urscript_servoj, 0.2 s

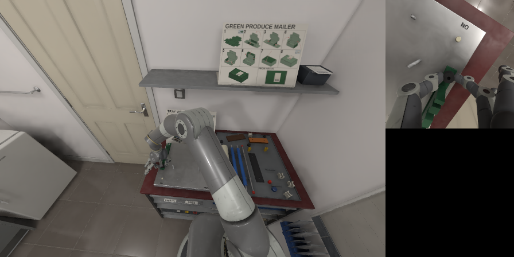R joints -34 52 17 90 -32 49 -69, 477 432 65, -2 0 -100, -41 91 1, 22, tips 0 -26 175, 30 113 166, 0 19 176, -30 111 168. Torso joints 837. Base. Camera 22 165 891, 72 7 -69, 10 -99 0
servoj([-0.5869, 0.9062, 0.2949, 1.5663, -0.5504, 0.8568, -1.1984])
rq_move(219)
set_thumb([0.000, -0.026, 0.175])
set_index([0.030, 0.113, 0.166])
set_middle([0.000, 0.019, 0.176])
set_ring([-0.030, 0.111, 0.168])
set_torso([0.837])
set_base([0.000, 0.000, 0.0000])

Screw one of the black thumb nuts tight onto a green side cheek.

servoj([-0.6552, 0.8929, 0.1978, 1.5666, -0.4296, 0.8375, -0.8010])
rq_move(244)
set_thumb([0.000, -0.013, 0.171])
set_index([0.030, 0.105, 0.171])
set_middle([0.000, 0.003, 0.170])
set_ring([-0.030, 0.109, 0.169])
set_base([0.000, 0.000, 0.0002])
